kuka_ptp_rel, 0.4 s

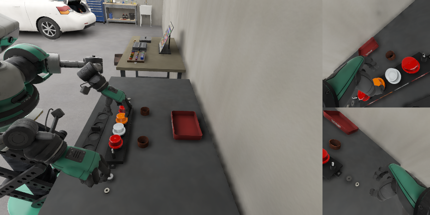R joints 110 82 -87 116 75 -69 36, 518 -332 142, 1 0 -100, 100 1 1, 31, tips 15 24 125, 23 70 125, 7 69 125, -10 40 66, -22 39 60. L joints 91 23 -71 105 49 -97 71, 529 -7 125, 0 0 -100, -100 0 0, 54, tips 15 -12 124, 23 -81 125, 7 -82 125, -10 -41 66, -22 -39 59. Torso joints 199. Base. Camera 690 -605 596, 5 81 -58, 100 -2 5

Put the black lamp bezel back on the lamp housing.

R: PTP_REL {A1 0.03, A2 0.02, A3 0.02, A4 0.09, A5 -0.02, A6 -0.05, A7 0.06}
R: GRIP(30.4)
L: PTP_REL {A1 -0.13, A2 0.70, A3 0.26, A4 0.57, A5 0.14, A6 -0.03, A7 -0.20}
L: GRIP(54.3)
